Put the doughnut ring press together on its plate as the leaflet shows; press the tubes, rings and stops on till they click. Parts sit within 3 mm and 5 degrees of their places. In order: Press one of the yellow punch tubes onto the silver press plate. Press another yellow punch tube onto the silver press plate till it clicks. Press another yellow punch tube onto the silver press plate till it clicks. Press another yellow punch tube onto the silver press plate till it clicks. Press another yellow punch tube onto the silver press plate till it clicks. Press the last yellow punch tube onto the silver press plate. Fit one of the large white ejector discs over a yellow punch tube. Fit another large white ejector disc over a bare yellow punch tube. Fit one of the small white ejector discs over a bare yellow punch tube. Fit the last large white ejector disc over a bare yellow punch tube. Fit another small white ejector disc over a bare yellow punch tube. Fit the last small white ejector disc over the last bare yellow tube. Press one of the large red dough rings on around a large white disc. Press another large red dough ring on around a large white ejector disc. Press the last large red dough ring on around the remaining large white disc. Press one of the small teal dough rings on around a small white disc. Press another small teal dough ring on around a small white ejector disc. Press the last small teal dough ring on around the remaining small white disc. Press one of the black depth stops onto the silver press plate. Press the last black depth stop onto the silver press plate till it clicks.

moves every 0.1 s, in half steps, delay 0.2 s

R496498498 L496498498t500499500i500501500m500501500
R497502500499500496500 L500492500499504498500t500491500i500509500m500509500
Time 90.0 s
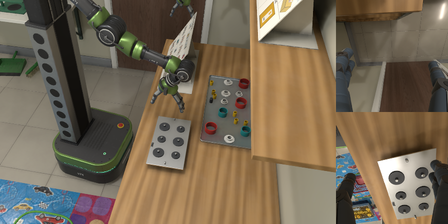C546 R509766521500600500595500470126t500425646i512574647m488574647e448680540 L532766727500600500405500530126t500575645i512426647m488426647e473686689

R496506501497500490500 L503484500498510497500t500488500i500512500m500512500
R487514503495500481500 L510470503494520492500t500489500i500511500m500511500
R477520506492500471500 L511456504491528489500t500489500i500511500m500511500
R452522513488500463500 L511444507491536489500t500489500i500511500m500511500
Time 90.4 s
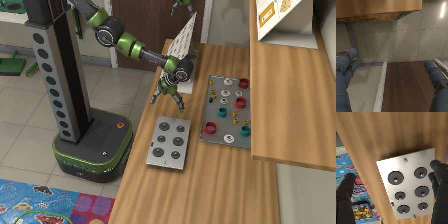C546 R510767521503600499595497470126t500425646i512574647m488574647e447681541 L533765727501600499406501533112t500565646i512436647m488436647e472686689

R425520522488500459500 L508436507493542488500t500489500i500511500m500511500
R398514530488500463500 L503430507494546489500t500489500i500511500m500511500
R382508535489500468500 L498428507494546489500t500489500i500511500m500511500
R373502537492500473500 L492426506498546491500t500489500i500511500m500511500
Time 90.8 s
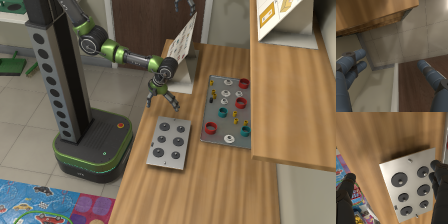C546 R502771524524597493592475471126t500425646i512574647m488574647e427697547 L536756728507600493415509552087t500553646i512449647m488449647e469689688

R372498538494500479500 L487426506499546493500t500489500i500511500m500511500
R372496538496500485500 L479422506501546494500t500489500i500512500m500512500
R373496537497500490500 L472420507503546498500t500488500i500512500m500512500
R373496537 L465418505504546499500t500488500i500512500m500512500
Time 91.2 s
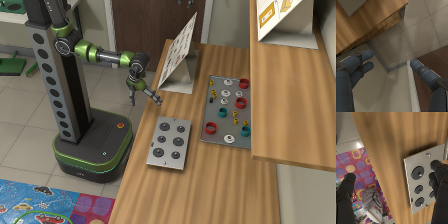C546 R481771530538592488587460473126t500425646i512574647m488574647e396707557 L534743730509599489433514573061t500539646i512462647m488462647e464693687

R373494537499500496500 L458418505507546499500t500487500i500513500m500513500
R372492538 L452418507508546501500t500493498i500505499m500505499
R372492538500500500500 L445416508511546504500t500480492i500516495m500516495
R372492538501500502500 L439416507512544506500t500495499i500504499m500504499
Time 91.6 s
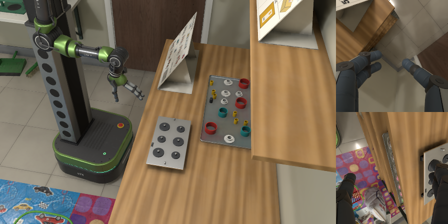C546 R459770537542590487586456473126t500425646i512574647m488574647e372706564 L529730731507599489456513589032t500525646i512476647m488476647e459696685

R375494539501500504500 L435418506515542506500t500484494i500514496m500514496
R375494539502500506500 L440430505513536507500t500506503i500496502m500496502
R376492537502500509500 L451444503512528506500t500507503i500496502m500496502
R378492536503500510500 L467464501507518505500
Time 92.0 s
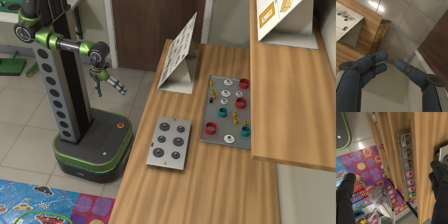C546 R437769544541590487586457473126t500425646i512574647m488574647e351700571 L519716733503600496481505598007t500511641i512487644m488487644e453698683

R379492535503500510500
R397494531505500509500 L493492501
R419494524503500507500
R450496514
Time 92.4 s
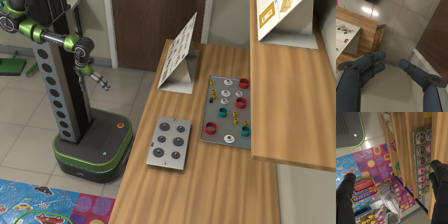C546 R417768550536593489589463472126t500425646i512574647m488574647e334690575 L513710733500600500491500600022t500520645i512481646m488481646e450700682

hold
hold
R499500498
hold
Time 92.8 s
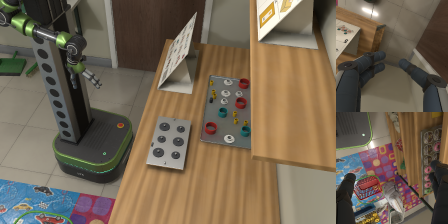C546 R408767553533594490589465472126t500425646i512574647m488574647e327684578 L513710733500600500491500600023t500520645i512481646m488481646e451700682

hold
hold
hold
R497500500 L496498498
R496500498
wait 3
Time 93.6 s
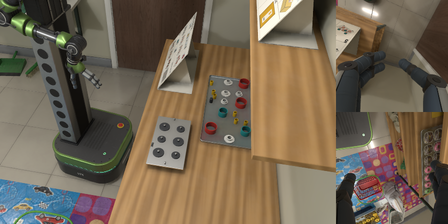C546 R408767553533594490590465472126t500425646i512574647m488574647e326684578 L513710733500600500491500600023t500520645i512481646m488481646e451700682

B501500499
B504497492
B510492481
B517485467
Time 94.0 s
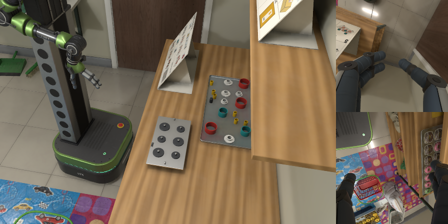C546 R408767553533594490590465472126t500425646i512574647m488574647e327684579 L513710733500600500491500600023t500520645i512481646m488481646e451700682

R502502493501500502500 B524480455
B530475444
B535471435
B538467428
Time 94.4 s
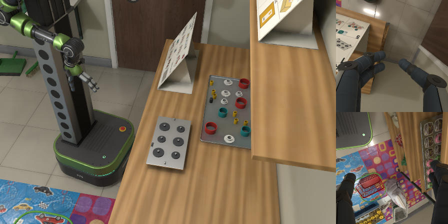C546 R406767547533594487587465466126t500425646i512574647m488574647e328684577 L523710720500600499498501600023t500520645i512481646m488481646e460700669

B539465423
B539465421
B539465422
B539465424
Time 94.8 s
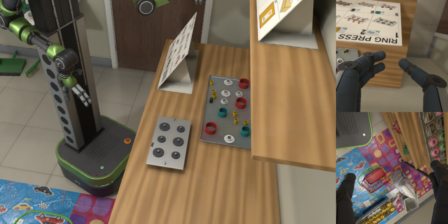C546 R402767523528594481578466448126t500425646i512574647m488574647e331684571 L554710666499600500520500598023t500520645i512481646m488481646e479700635

B537468429
B533472436
B528476446
B522481457
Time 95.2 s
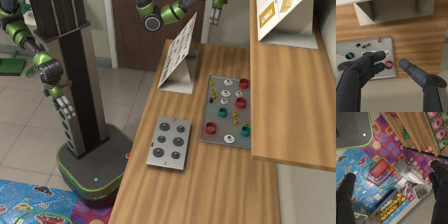C546 R390767504524594475565466432126t500425646i512574647m488574647e333685566 L570709610500600499541501591023t500520645i512481646m488481646e490700594

B516487470
B509493483
hold
hold
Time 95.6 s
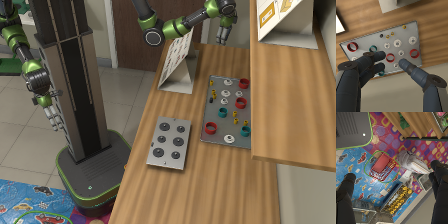C546 R382767492520594473556466424126t500425646i512574647m488574647e333684561 L574709574499600500552500586023t500520645i512481646m488481646e493700569

hold
hold
hold
hold
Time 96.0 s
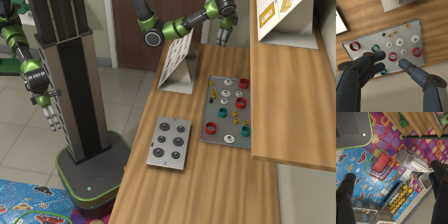C546 R381767492520594472554466423126t500425646i512574647m488574647e333685561 L574709571500600500553501585023t500520645i512481646m488481646e493700567

hold
hold
hold
R497504495
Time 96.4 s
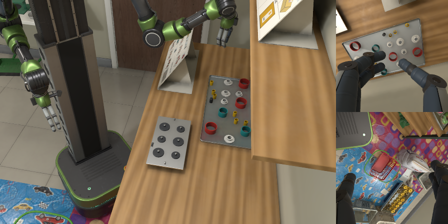C546 R381767491520594472554466423126t500425646i512574647m488574647e333685561 L574709570500600500553500585023t500520645i512481646m488481646e493700567

R497510495e487504495 L499508496e501508502
R497520495e487514495 L499518496e501518502
R497530495e485526494 L499530496e501530502
R497540495e484538496 L499540496e503540503
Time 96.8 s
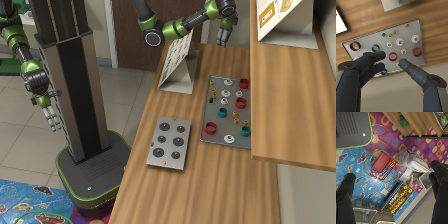C546 R381767491520594472554466423126t500425646i512574647m488574647e334685561 L574709570500600500553501585023t500520645i512481646m488481646e493700567

R497552495e487546495 L499550496e501548502
R497562495e487550495 L499560496e497554503
R499564496e487552493 L500564498e497554503
R499562496e487550493 L499562498e497554503
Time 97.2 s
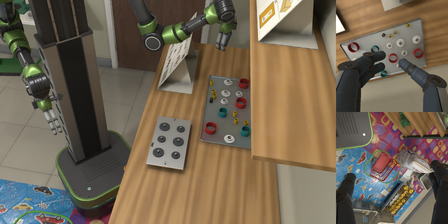C546 R381774491520594472554466423126t500425646i512574647m488574647e333691561 L574716570500600500553500585023t500520645i512481646m488481646e493706567

R497556495e487548495 L499554498e501552504
R497552497e486548497 L499550496e501550502
R497552497e486548497 L501550496e501552502
R497554497e487550495 L501554496e501552502
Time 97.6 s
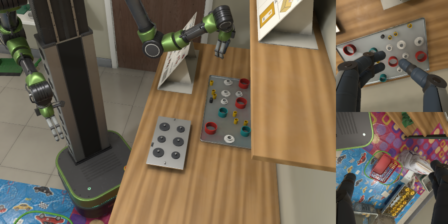C546 R381784491520594472554466423126t500425646i512574647m488574647e334701561 L574727570499600500553501585023t500520645i512481646m488481646e492716567

R499554496e487550495 L499552498e501552502
R499554496e487550495 L499554498e501552502
R499552496e487550495 L499552498e501552502
R497554495e488550497 L499554498e501552502
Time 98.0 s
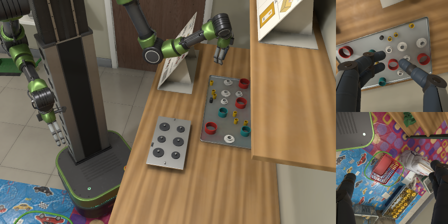C546 R381793491520594472554466423126t500425646i512574647m488574647e333709561 L574735570500600500553500585023t500520645i512481646m488481646e492725567

R497552495e488550497 L499552496e503552503
R497554497e488550497 L501552496e501552502
R497556497e487550495 L501554496e501552502
R497554497e486548497 L500550498e503552503
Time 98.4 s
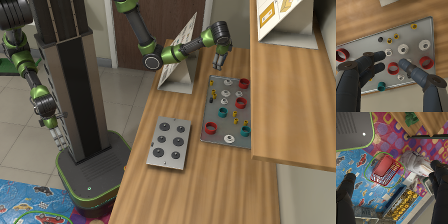C546 R381802491520594472554466423126t500425646i512574647m488574647e333719561 L574745570500600500553501585023t500520645i512481646m488481646e492734567

R499556496e489550495 L499554498e501552502
R499554496e489550495 L499552498e501552502
R499552496e489550495 L499552498e501552502
R497552497e488548497 L499550498e501552502
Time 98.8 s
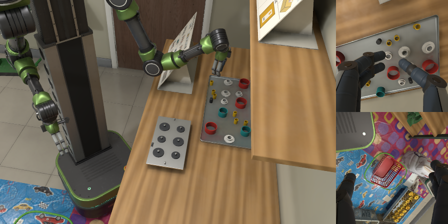C546 R381811491520594472554466423126t500425646i512574647m488574647e333728561 L574753570500600500553500585023t500520645i512481646m488481646e492743567

R497554497e488548497 L499552498e501552502
R497554497e488548497 L501552496e501552502
R499554496e489550495 L501552496e501552502
R499548496e488548497 L501548496e503550503
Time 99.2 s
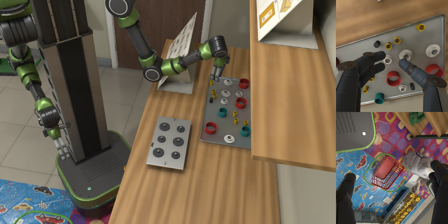C546 R381819491520594472554466423126t500425646i512574647m488574647e333737561 L574761570500600500553500585023t500520645i512481646m488481646e492752567

R499542496e486546497 L499542498e506548501
R499532498e486538499 L499530498e508540502
R497520497e488524499 L499518498e506526501
R497510497
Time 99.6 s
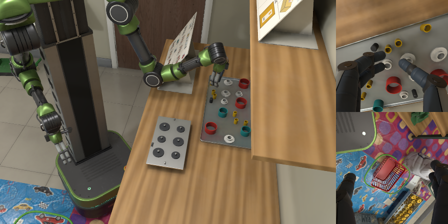C546 R381829491520594472554466423126t500425646i512574647m488574647e333745561 L574771570500600500553500585023t500520645i512481646m488481646e492760567

hold
hold
E502500
E516498
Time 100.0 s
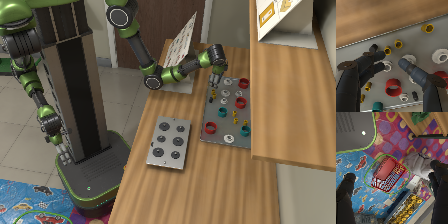C546 R381831491520594472554466423126t500425646i512574647m488574647e333749561 L574773570500600500553500585023t500520645i512481646m488481646e493764567

E542495
E575490
E608486
E634483
E650481
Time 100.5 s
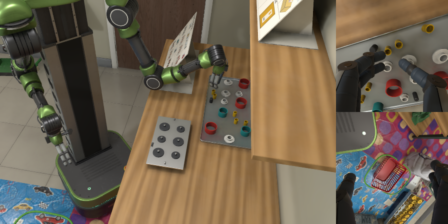C546 R381831491520594472554466423126t500425646i512574647m488574647e333749561 L574773570500600500553500585023t500520645i512481646m488481646e493764567

E653480
E644482
E623484
E592488
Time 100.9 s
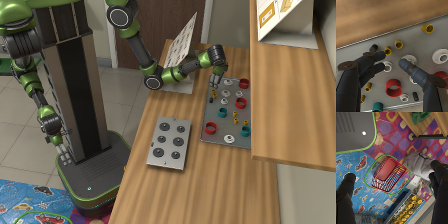C546 R381831491520594472554466423126t500425646i512574647m488574647e333749561 L574773570500600500553500585023t500520645i512481646m488481646e493764567

E556493
hold
hold
hold
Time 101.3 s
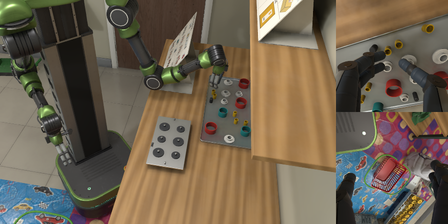C546 R381831491520594472554466423126t500425646i512574647m488574647e333749561 L574773570500600500553500585023t500520645i512481646m488481646e493764567

hold
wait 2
L501510492500502500500
L503522488500504500500t500495499i500504499m500504499
L504540483502506500500t500500501i500501500m500501500
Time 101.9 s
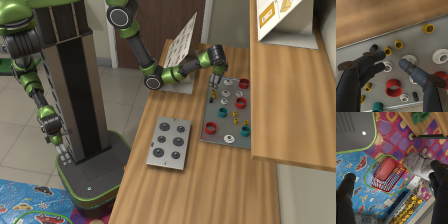C546 R381831491520594472554466423126t500425646i512574647m488574647e333749561 L574773570500600500553500585023t500520645i512481646m488481646e493764567

L504550481502508500500t500493498i500505499m500505499
L502550484t500502501i500499501m500499501
L501540490
L499524494
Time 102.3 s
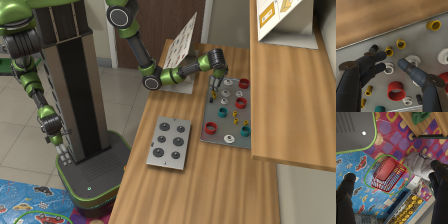C546 R381831491520594472554466423126t500425646i512574647m488574647e333749561 L574778568499600500556500583018t500518645i512483646m488483646e491765567

Li500499500m500499500
hold
hold
hold
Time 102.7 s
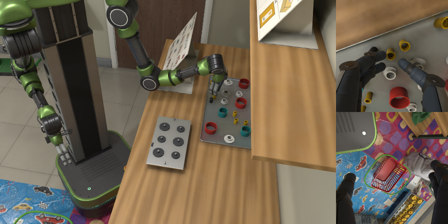C546 R381831491520594472554466423126t500425646i512574647m488574647e333749561 L574784567500600500557500582021t500520646i512482647m488482647e489766567

hold
L501502496
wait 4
L498506498
L498514498
L498524500
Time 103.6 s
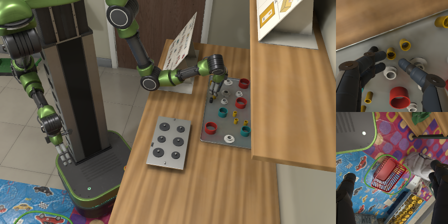C546 R381831491520594472554466423126t500425646i512574647m488574647e333749561 L575784567500600500557500582021t500520646i512482647m488482647e489765567

L498528498
L498528498
L500522498t500495500i500504500m500504500
L500516498t500494500i500505500m500505500
